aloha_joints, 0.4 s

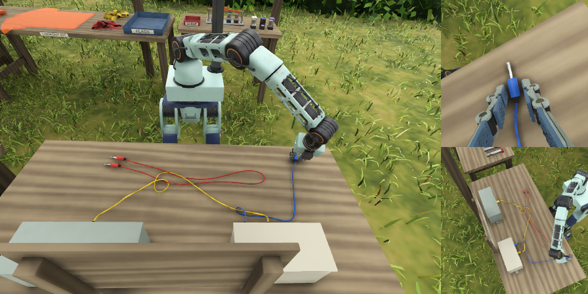R joints -30 67 23 60 1 67 -120, 399 467 26, -41 13 -90, 31 95 0, 27. Torso joints 397. Base. Camera 985 44 697, -69 10 -71, 8 99 6
[-0.531, 1.169, 0.403, 1.055, 0.014, 1.176, -2.094, 0.20, 0.397, 0.000, 0.000, 0.000]

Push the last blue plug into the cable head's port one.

[-0.531, 1.170, 0.403, 1.054, 0.014, 1.177, -2.095, 0.01, 0.397, 0.000, 0.000, 0.000]
